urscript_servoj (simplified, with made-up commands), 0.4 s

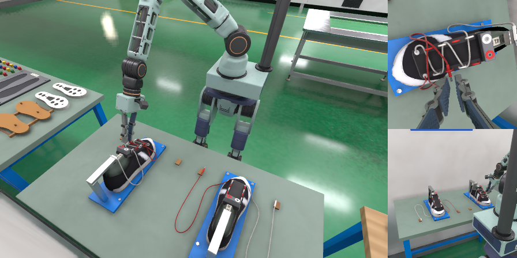R joints 66 46 38 111 -45 12 -88, 530 -268 112, 45 0 -89, 89 -2 45, 14. Torso joints 431. Base. Camera 892 206 698, -64 -30 -71, -44 90 2
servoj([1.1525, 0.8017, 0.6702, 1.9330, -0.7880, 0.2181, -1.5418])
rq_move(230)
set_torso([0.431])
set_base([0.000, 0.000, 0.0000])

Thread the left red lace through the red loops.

servoj([1.1907, 0.7487, 0.7119, 1.9815, -0.7685, 0.2306, -1.5439])
rq_move(233)
set_base([0.000, 0.000, 0.0001])
